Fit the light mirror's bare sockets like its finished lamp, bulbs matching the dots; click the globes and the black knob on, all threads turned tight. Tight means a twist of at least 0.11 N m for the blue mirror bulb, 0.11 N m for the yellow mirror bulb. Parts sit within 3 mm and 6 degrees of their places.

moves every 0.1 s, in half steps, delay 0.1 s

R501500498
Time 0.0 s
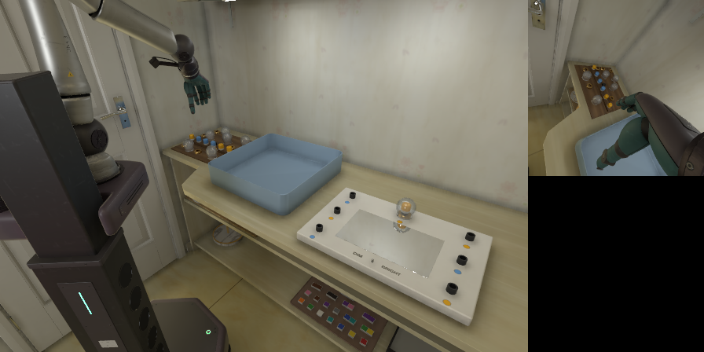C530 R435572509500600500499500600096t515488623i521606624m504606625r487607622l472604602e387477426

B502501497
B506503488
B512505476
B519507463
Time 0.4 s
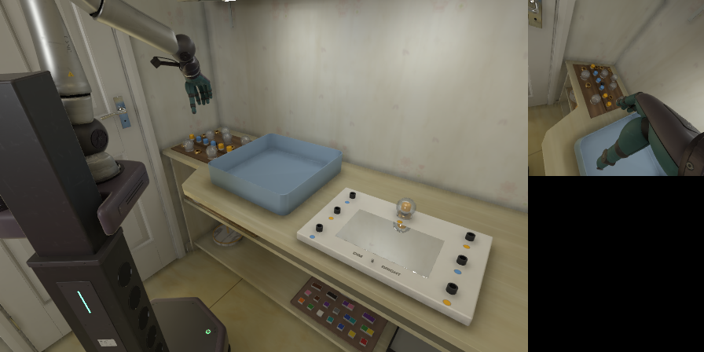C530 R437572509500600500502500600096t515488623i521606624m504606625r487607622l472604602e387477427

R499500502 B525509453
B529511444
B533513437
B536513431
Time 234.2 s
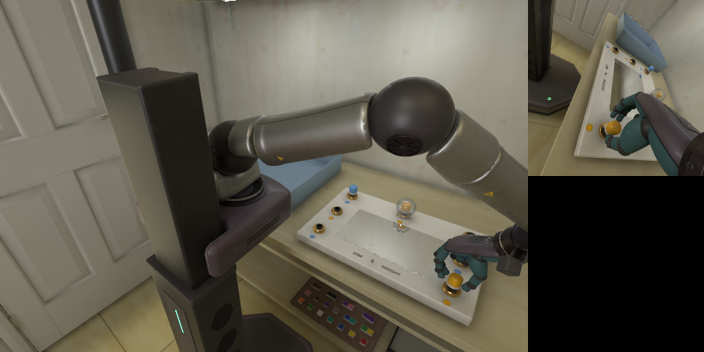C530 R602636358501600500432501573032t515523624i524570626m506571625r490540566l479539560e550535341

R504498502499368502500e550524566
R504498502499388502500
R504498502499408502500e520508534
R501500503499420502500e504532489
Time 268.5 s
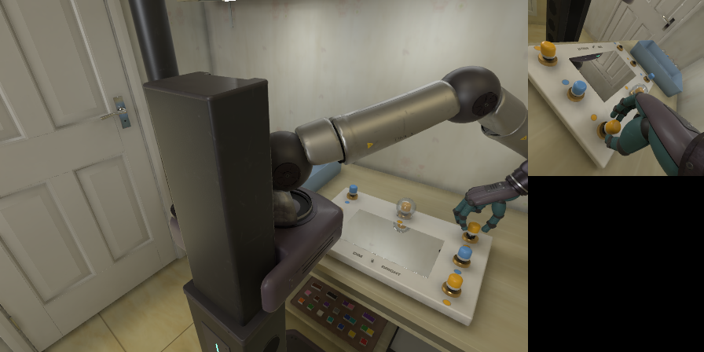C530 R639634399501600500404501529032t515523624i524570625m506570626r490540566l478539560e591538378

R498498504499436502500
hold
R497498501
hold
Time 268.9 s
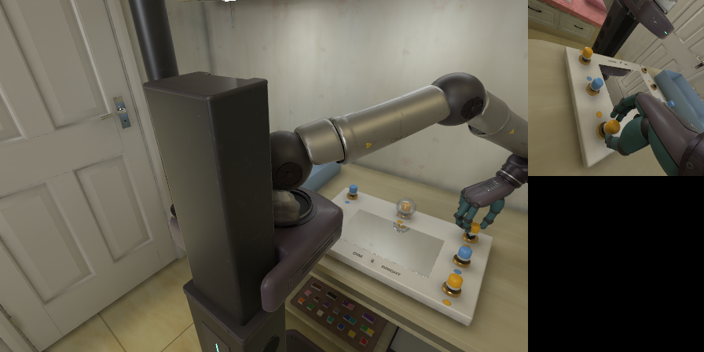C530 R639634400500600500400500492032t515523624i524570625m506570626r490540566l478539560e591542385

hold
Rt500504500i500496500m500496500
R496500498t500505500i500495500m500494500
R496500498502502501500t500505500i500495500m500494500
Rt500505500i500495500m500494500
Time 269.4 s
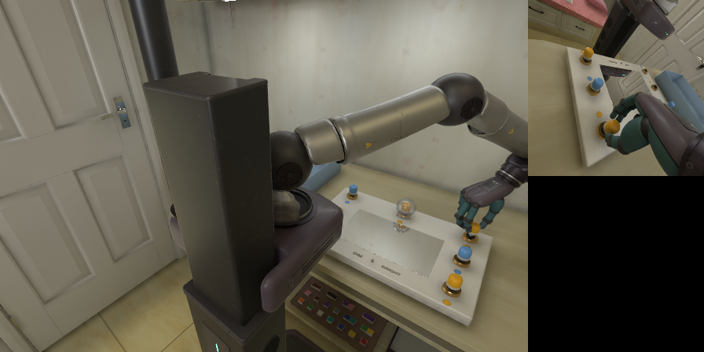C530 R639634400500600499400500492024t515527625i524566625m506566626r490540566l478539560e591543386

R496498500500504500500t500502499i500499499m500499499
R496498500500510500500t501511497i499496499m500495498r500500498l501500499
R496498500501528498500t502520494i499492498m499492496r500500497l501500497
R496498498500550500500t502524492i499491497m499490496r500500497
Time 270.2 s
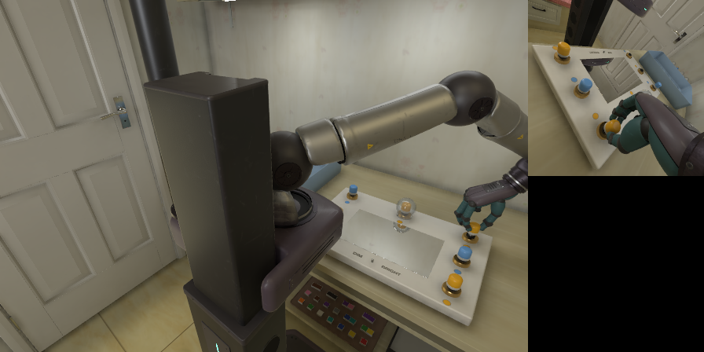C530 R639635400500600500405500530018t514529624i523562624m506562624r490540562l479539556e592540379

R496498503502640501500l500500498
R496498503502642501500r500501497l500500498
R498498504502642501500e457410458
R498498504500642500500
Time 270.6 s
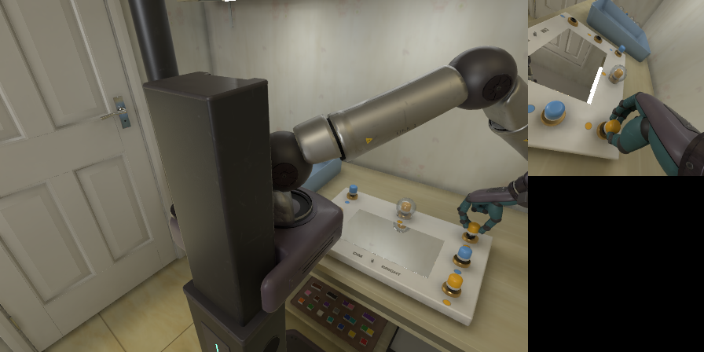C530 R639635400500600500450500587018t515529624i523562624m506562624r491540558l479539553e588528369

R498498504501642498500t503525491r499501499l500501499
R499498502501640498500
R499496502501632498500
R499498502502620501500m500492497r500501499l500501499e467460464
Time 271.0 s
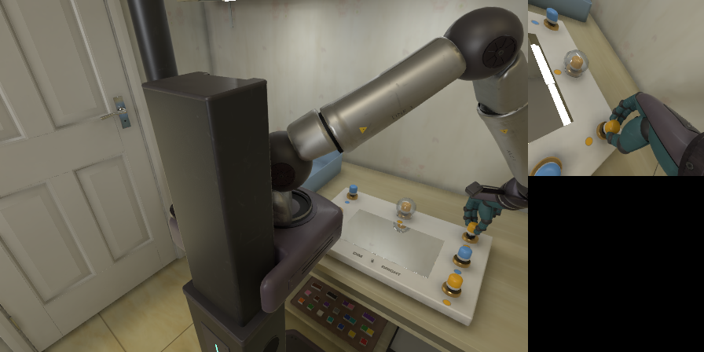C530 R639635400500600500525500597018t515529624i523562624m506561624r490541557l479540552e581515364

R497502501500604500500
R495502502499580502500
R493500501498558504500
R496498500501542503500e499572358
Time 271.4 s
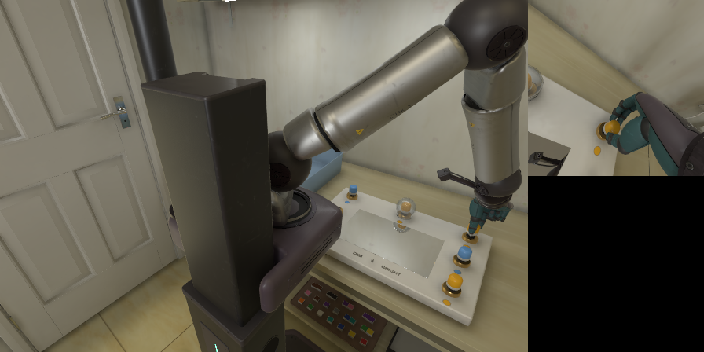C530 R639635400501600500578499563018t514529624i523561624m506562624r490542556l478541551e577514347

R498496499500538500500
R500496500501536498500e501556428
R500498500501536498500
R502498501501536498500
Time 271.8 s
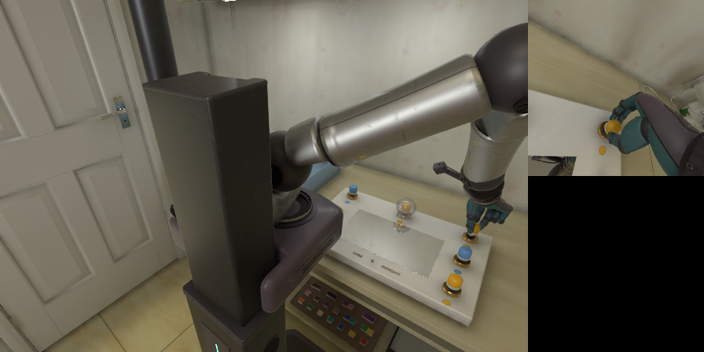C530 R639635400500600500588501547018t513530624i523562624m506563625r490542556l478541551e577521335

R502498501500544500500
R502498501500572500500e521528512
R500498500500602500500
R500498500501626498500
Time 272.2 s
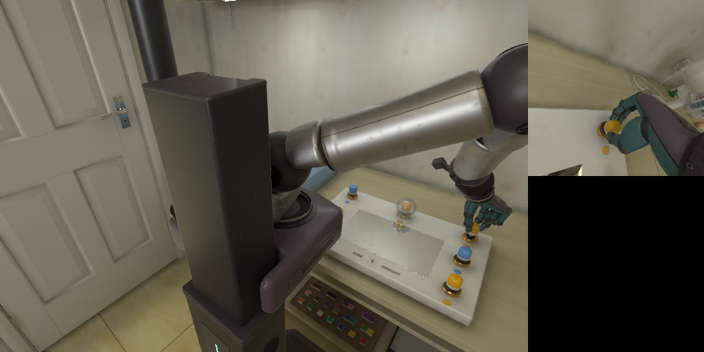C530 R639635400499600500598501517018t514530624i523562624m506563625r490542556l478541551e579527334

R500498500499636497500e548532586
R501498498498640499500
R499498497498640499500
R499498497497640501500e542552594
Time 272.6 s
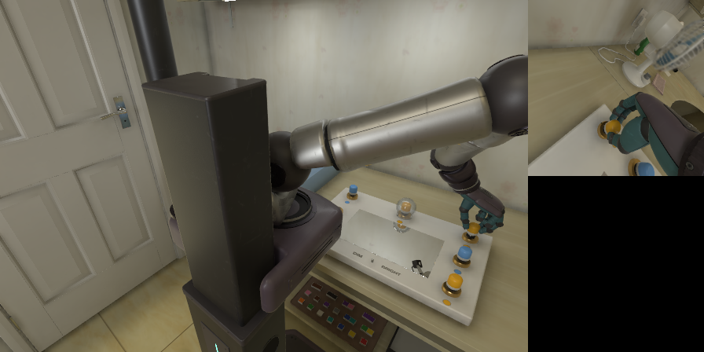C530 R639635400500600501590501456018t513529624i523562624m506563625r490542556l478541551e585531344

R498498499497640501500
R496498498497640501500
R496498498500640500500
R496498498500642500500e522570555
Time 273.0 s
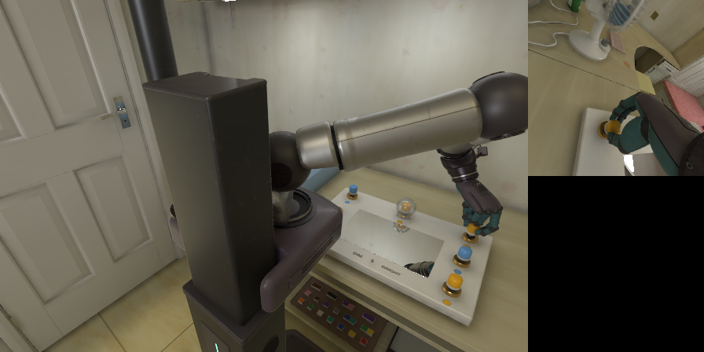C530 R640635400500600501534500406018t513530624i523562624m506563625r490542556l478541551e591539358

R496498498499642502500
R495498497499640502500e515562543
R495498497499640502500
R496498500500640500500
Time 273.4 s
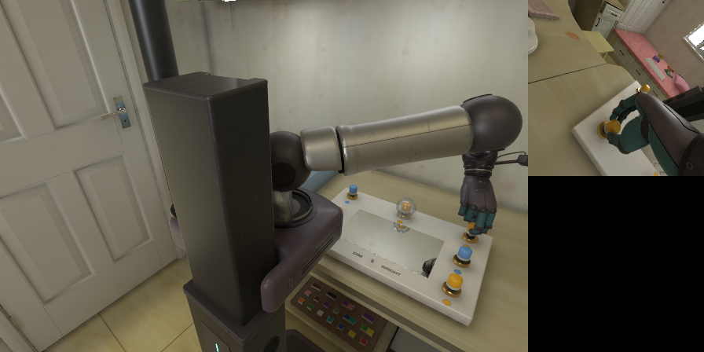C530 R639635400500600500450500413018t514530624i523562624m506563625r490542556l478541551e595551367

R496498500500628500500
R496498500502590501500
hold
hold
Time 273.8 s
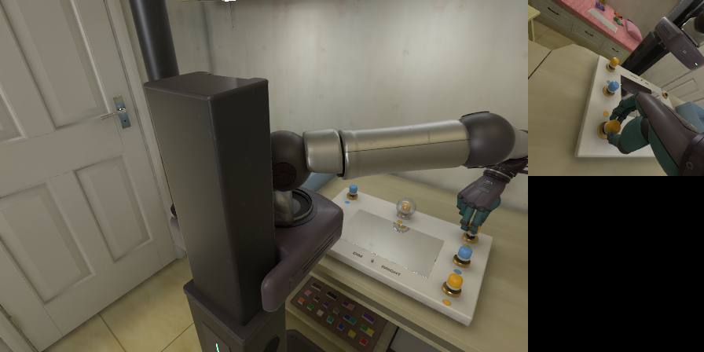C530 R639635400501600500410500456018t514529624i523562624m506563625r490542556l478541551e595556366

R496498500500508500500
hold
hold
Rt505525491i499490497r500501500l500501500
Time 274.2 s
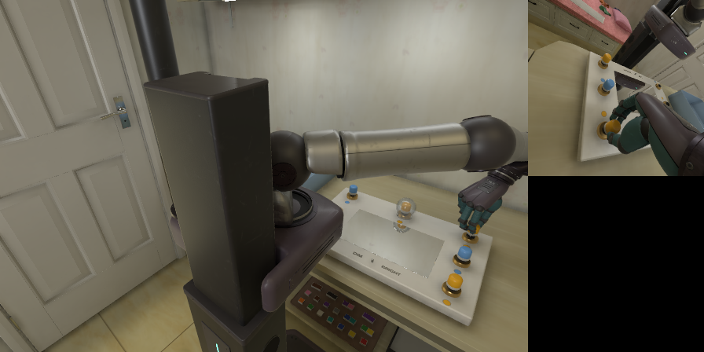C530 R639635400500600500407500465018t514529624i523562624m506562625r490542556l478541551e595557365

Rt503517495i499493498m500494498
R497496501500498500500t501504499i500498499m500499499r499500500l500499500
R497496501500494500500t500499500i500502500m500502500r500499500l500499500
R499496502500484500500t500497500i500504500m500504500
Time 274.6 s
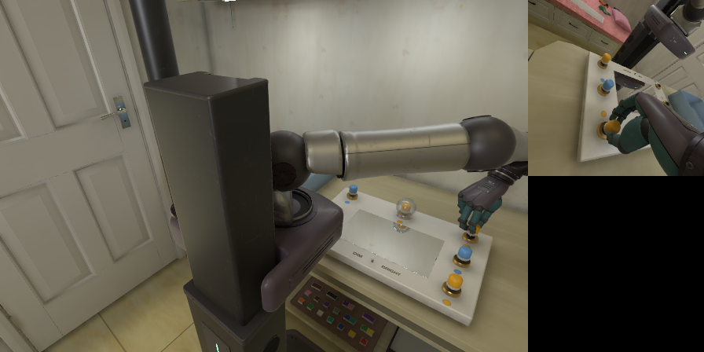C530 R639635400500600500406500465019t514528624i523562624m506562625r490543556l478542551e595557365

R499498502500466500500t500496499i499505500m500505500
R499498502500430500500t500497500
R497498501501396498500i500502500m500503500r500499502l501500501
R497498501500372500500i501502501r500499503l501499503
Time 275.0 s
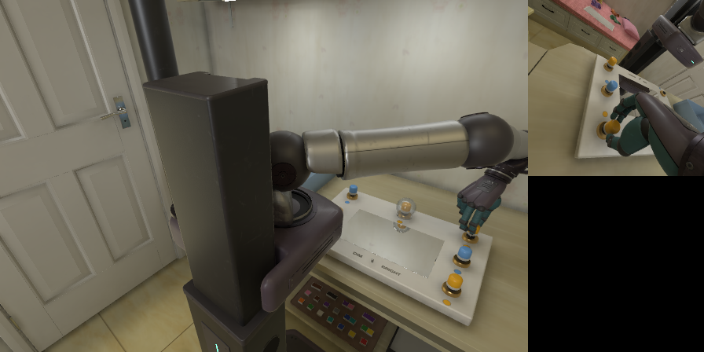C530 R639635400500600500414500449028t514524624i523567624m506568624r490542556l478541551e595556367

R497496501500362500500m500502501r500499507l501498506
R498498499500358500500t501500500
R498498499498358499500i500501500r500500504
R496498498497358501500r500500502l500500503
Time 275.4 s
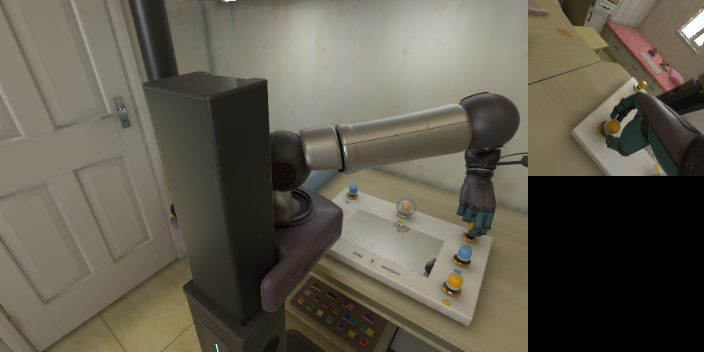C530 R639635400501600501469501405031t514523624i524569625m506570625r490540562l479539556e594546366

R496496500497358501500r500500502l500500502
R496498500499358502500r500500502
R495498502500358500500l501500501
R495498502500358500500e461446414
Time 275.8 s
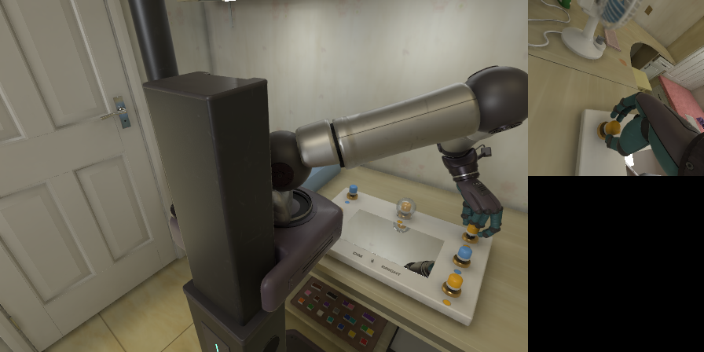C530 R640635400500600500554500416031t515524624i524570625m506570625r490540565l478539559e588532355

R493498501500358500500
R493498501500358500500
R493498501500358500500e453472408
R494498499501358498500
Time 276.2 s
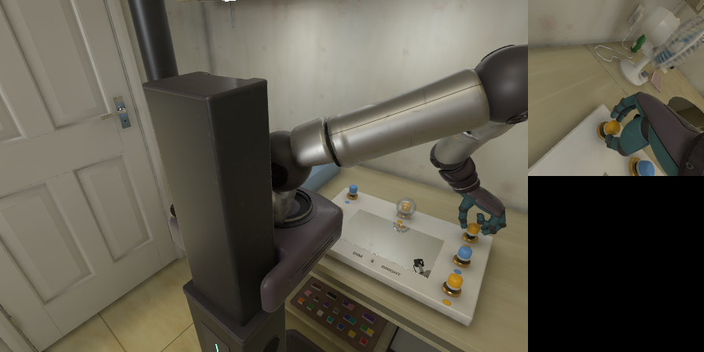C530 R640635400499600500595501469031t515524624i524570625m506570625r490540566l479539559e583526345

R496498498501366498500
R496498498503392499500e475452509
R500496500503418499500
R504494500504440497500e494432615
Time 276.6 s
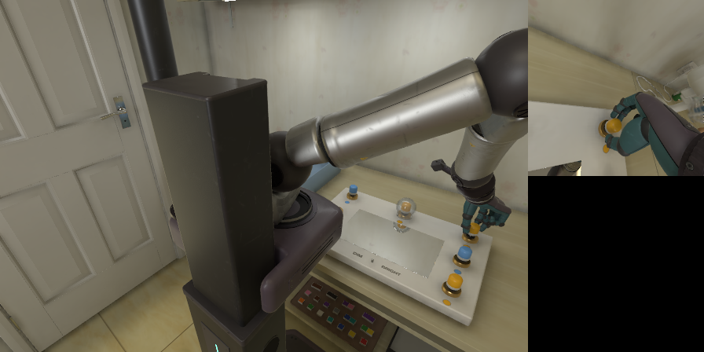C530 R638636400499600499591502541031t515524624i524570625m506570625r490540566l479539560e577520337

R509488500503448495500m501500500
R504488500502452496500
R502492501503438499500
R500494500502412501500
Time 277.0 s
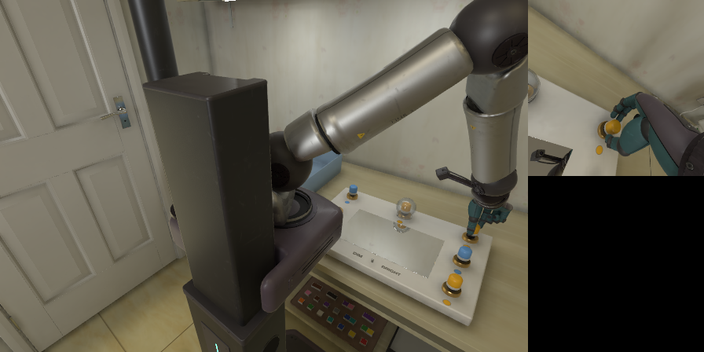C530 R639635400500600499573500568032t515524624i524570625m507570625r490540566l479539560e577511354

R496498498499386502500e532536545
R493500496499368502500
R491500495499362502500
R492500493499358502500
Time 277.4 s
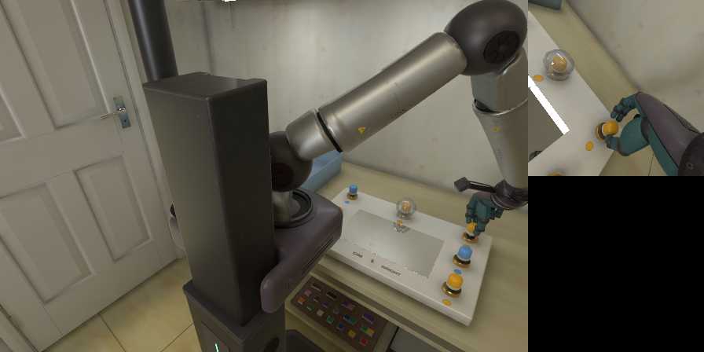C530 R640635401501600500527499596032t515523624i524570625m507570625r490540566l479539560e581515362

R494500494499358502500e548590542
R496500495497358501500
R496498498499358502500
R496498500499358502500
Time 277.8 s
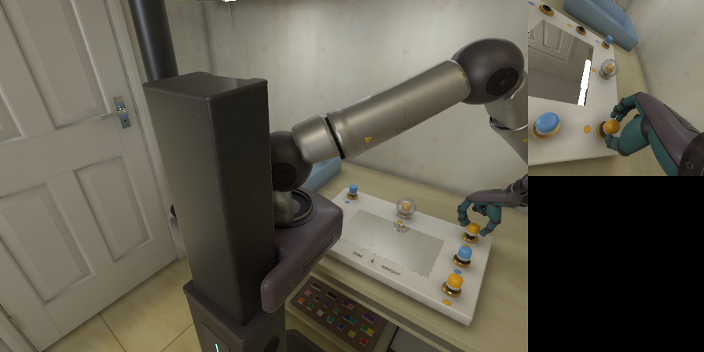C530 R639635400501600500451500587032t515523624i524570625m507570625r490540566l479539560e588528368

R497498501499358502500
R497498501499358502500
R498496504499378502500
R496496503499420502500
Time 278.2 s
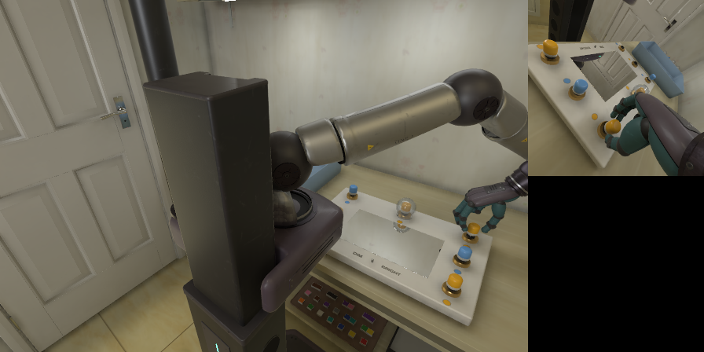C530 R639635399501600500402501517032t515523624i524570625m507570625r490540566l479539560e592542381

hold
hold
R497500501500494500500
hold
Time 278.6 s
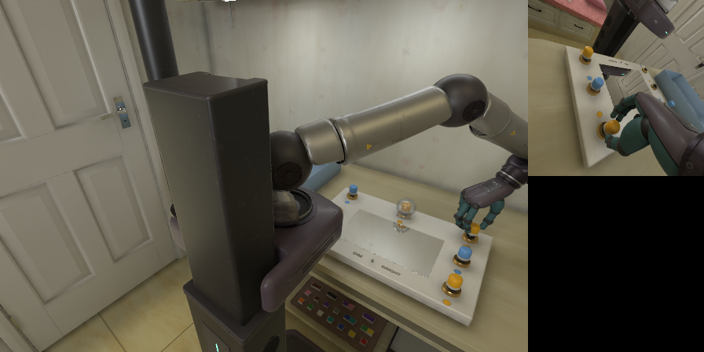C530 R639635400500600500400500492032t515523624i524570625m507570625r490540566l479539560e592543384

hold
hold
Rt500504500i500496500m500494500
R496498498500502500500
Rt500504500i500496500m500494500
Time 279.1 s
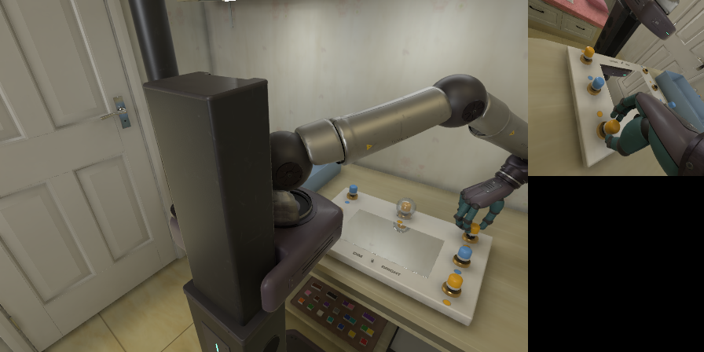C530 R639635400500600500400500491030t515524624i524569625m507569626r490540566l479539560e592543385

R496498498500504500500t500504500i500496500m500495500
R496500500500504500500t500499500i500496500
R497500501500510500500t500501500i500501500m500498499
R498500499500526500500t501511497i499497499m499495497r500500499l500500499
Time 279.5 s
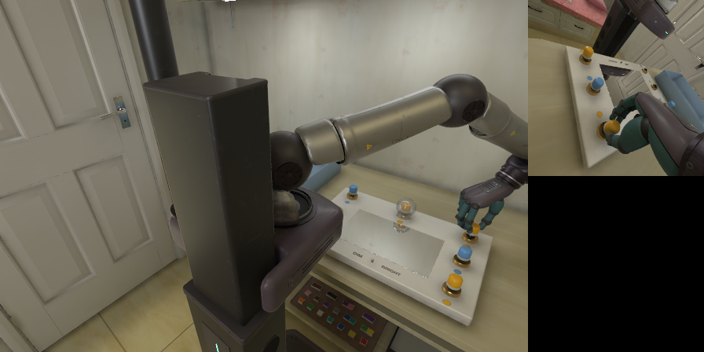C530 R639635400500600500400500493022t515527624i524564625m507563626r490540566l479539560e592543384

R498500499500550500500t502522494i499492498m499491496r500500497l500500497
R497498501500582500500t503527490i499488496m499487494
R496498500501608498500t503522492i499491497m499489495r500500497l501500497e498460442
R496498500501626498500t503523492m499488495r500500497
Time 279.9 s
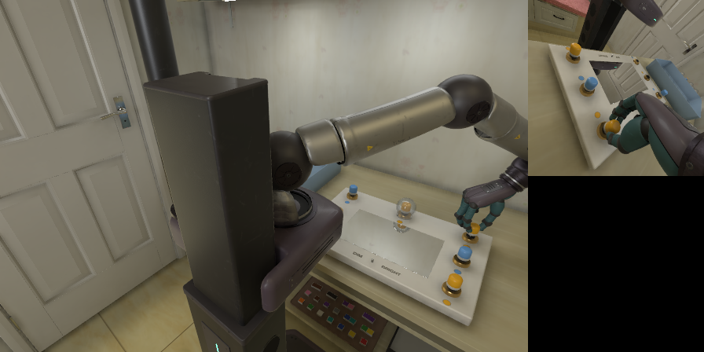C530 R639635400500600500403500523018t515529624i524562625m506562625r490540563l479539557e592541378

R497498501502636501500t503525491i498491497m499487495l501501498
R497498501502640501500r500500497l500500498
R498498504502642501500m500488495l500500498
R498498504500640500500r500501497l500500498e456410455
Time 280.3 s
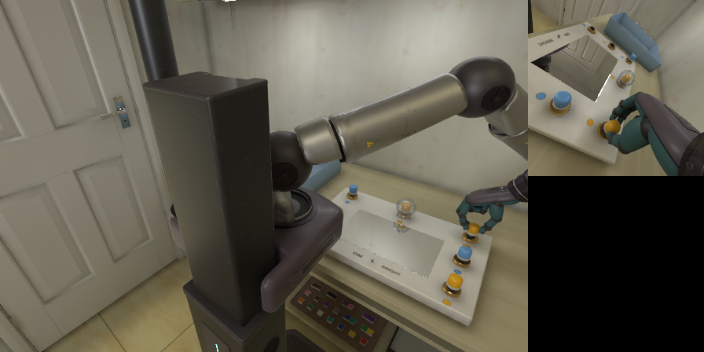C530 R639635400500600500443500582018t515529624i523562625m505562625r491540560l479539554e588528367

R499498502500640500500t502523492i499492497m500490495l500501498
R499498502501640498500t502525491i499491497m500489495e452420476
R499498502501638498500r499501499l500501499
R499498502501626498500r499501499l500501499
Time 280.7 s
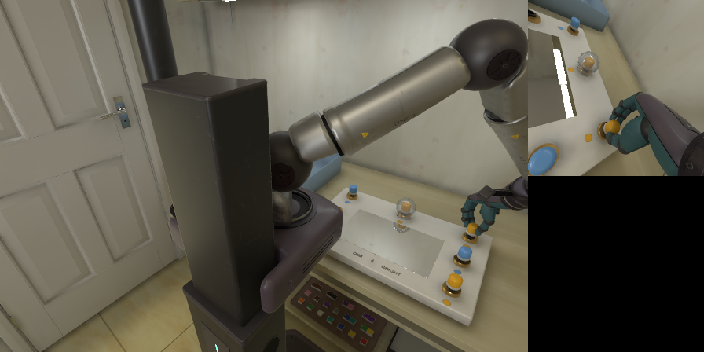C530 R639635400500600500507500600018t515528624i523561624m506561625r491541557l479540552e583519363

R499498502500612500500
R497500501500598500500
R496502500499582502500r500501499l500501500
R496500500499566502500e497560348
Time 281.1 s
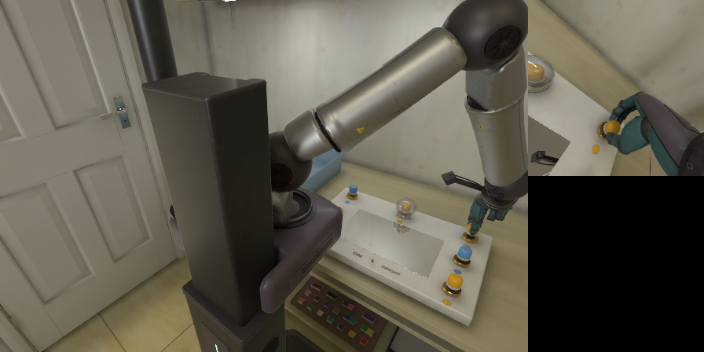C530 R639635400500600501567499575018t515528624i523561624m506561625r490542557l478541551e577512358

R496498500499556502500
R498498499500550500500
R500498500499550497500
R502498501499562497500t506524491m499486494e514548471
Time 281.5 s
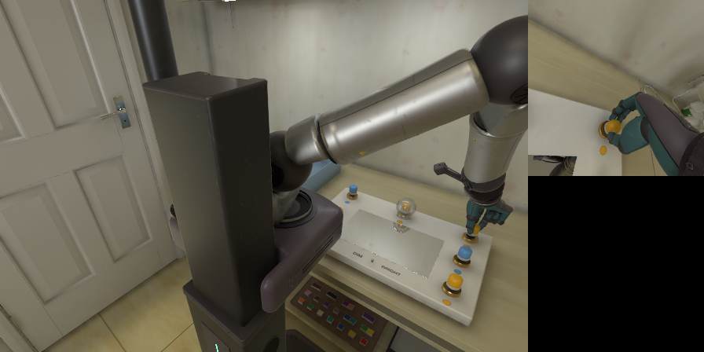C530 R639636400499600500588501547018t513530623i524562625m506563625r490543556l478542551e577520338

R502498501499588497500
R502498501501612498500
R502498501499628497500e545534568
R500498500499636497500i498490496
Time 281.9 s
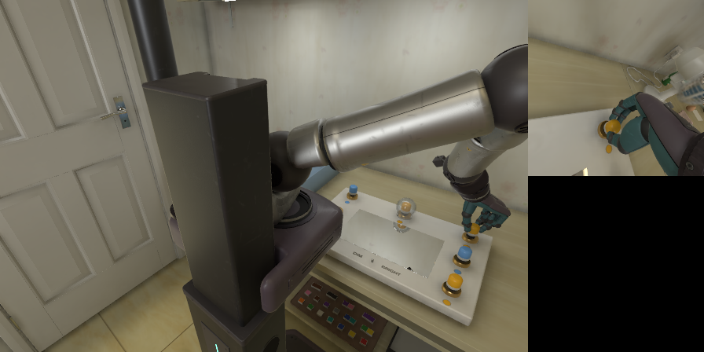C530 R639636400499600500600501497018t515530624i524562625m506562625r490543556l478542551e582527339

R500498500498638499500
R500498500498640499500e545548593
R500498500498640499500
R498498499498640499500
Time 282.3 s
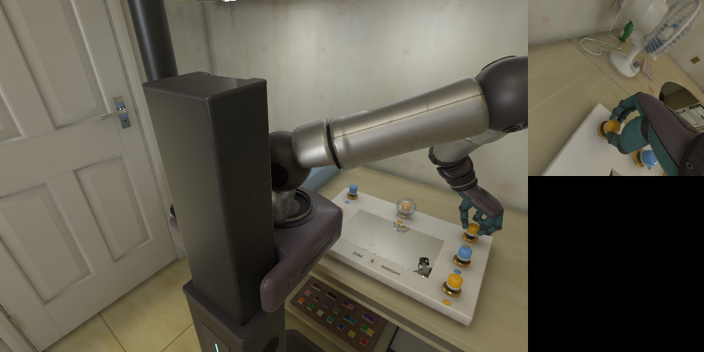C530 R639636400500600501577501436018t515529624i523562624m506562625r490543556l478542551e587532349

R498498499498640499500
R498498499499640502500
R498498499499640502500t503525491m500488495e520576550
R498498499500640500500
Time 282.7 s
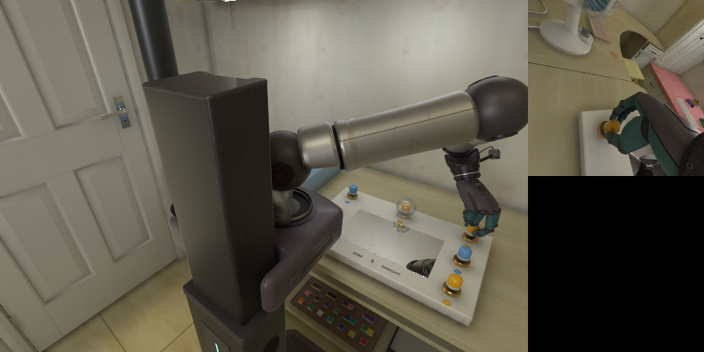C530 R639636400501600500510500401018t515529624i523562624m506562625r490543556l478542551e592541361

R498498499500640500500
R498498499500638500500
R498498499500638500500
R496498498500620500500
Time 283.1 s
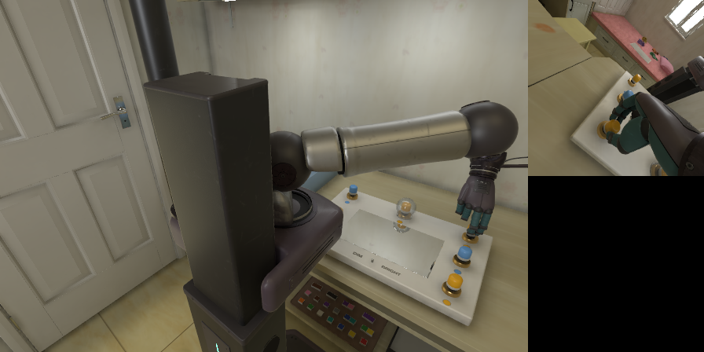C530 R639636400500600500431500427018t515529624i523562624m506562625r490543556l478542551e595555367

R496498498500580500500
R498498499500542500500
hold
hold
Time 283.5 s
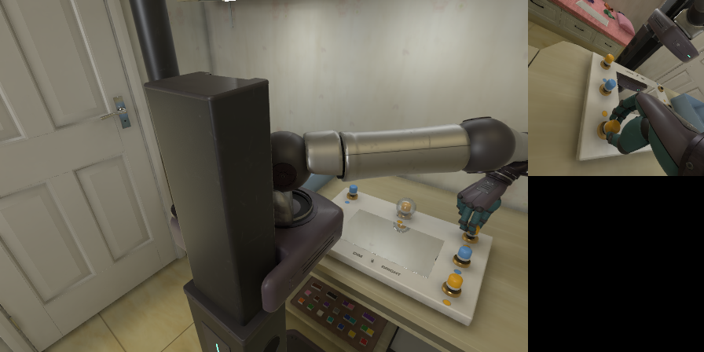C530 R639636400500600500408500462018t515529624i523562624m506562625r490543556l478542551e595558365

hold
hold
Rt501514496i499495499m500494498
R500496500500496500500t500501500i500499500m500499500
R500496500500486500500t500498500i500502500m500502500
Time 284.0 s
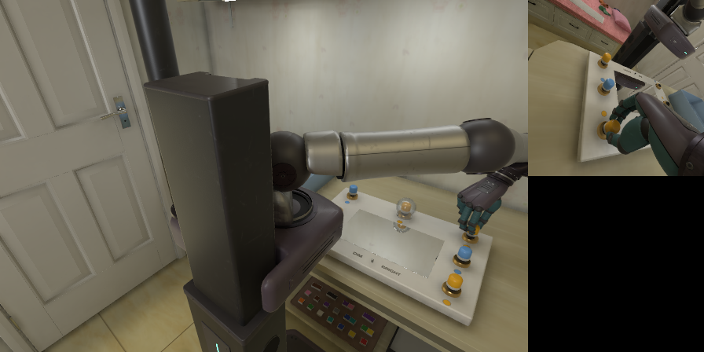C530 R639636400500600500406500465019t515528624i523562625m507562625r490543556l478542551e595558365

R500498500501470498500t500497500i500504500m500504500
R500498500501436498500t500496500i500506500m500508500r500499502l500499501
R499498502501402498500r500499504l501498503
R497498501500376500500t500498500m500504500l501498506
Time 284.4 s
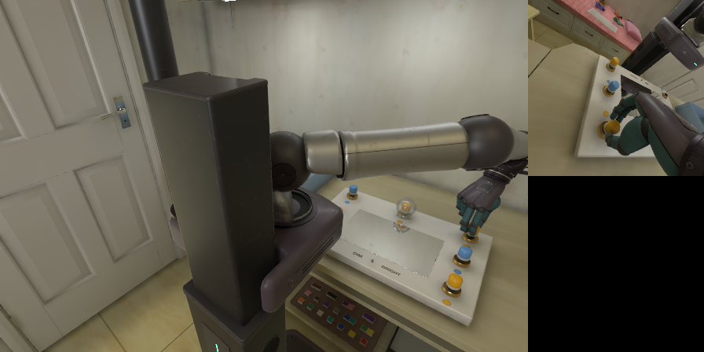C530 R639636400500600500416500446029t515524624i523567625m507569626r490542557l478541552e595557366

R497498501500364500500i500502501r500499506l500500504
R498498499500360500500l500500502
R498498499498358499500r500499505l500500502
R498498499498358499500r500500502e482434454
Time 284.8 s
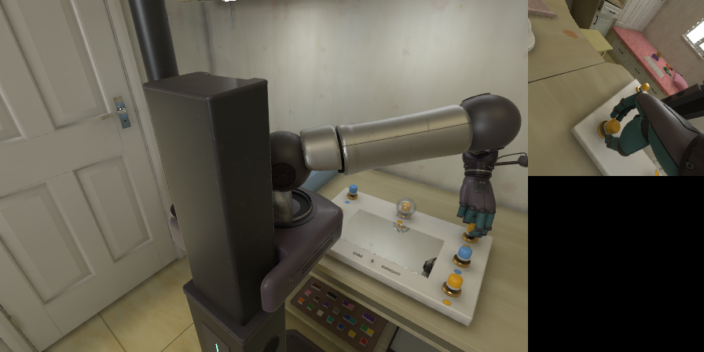C530 R639636400501600501484501401032t515523624i523570626m507571625r490540564l478540557e593545364

R497498501497358501500r500500502l500500502
R496498500497358501500
R495498502500358500500e467440423
R493498501500358500500l501499501
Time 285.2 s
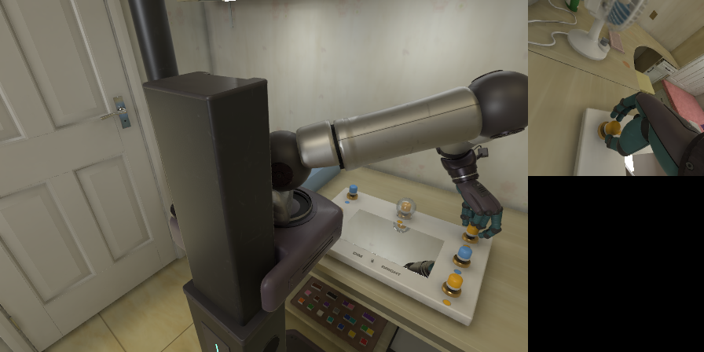C530 R640636400500600500550500414032t515523624i523570626m507571625r490540566l478540559e591537357

R493498501500358500500e456454405
R495498502500358500500
R495498502500358500500e450470404
R496498500500358500500
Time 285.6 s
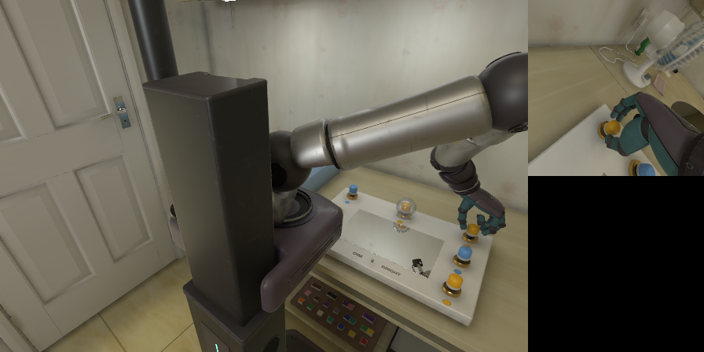C530 R639636400499600500599501484032t515523624i523570626m507571625r490540566l479539560e582528340

R495498497501362498500
R496496498503388499500e472456489
R499494497504420497500e484452525
R500498500504444497500
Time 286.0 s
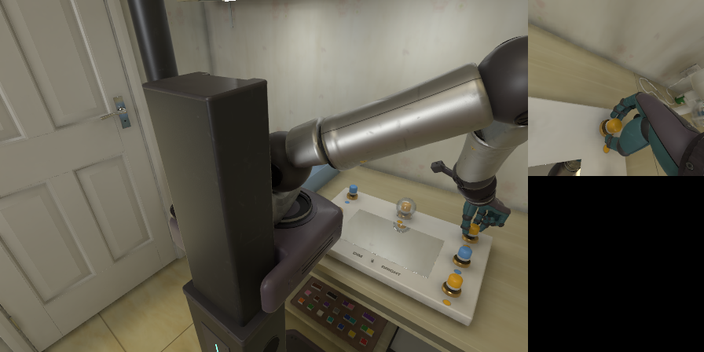C530 R638636400499600499588502548032t515523624i523570626m507571625r490540566l479539560e577521336

R503496499502458496500e498430627
R504494500502462496500
R507488499502464496500
R504488500501462498500
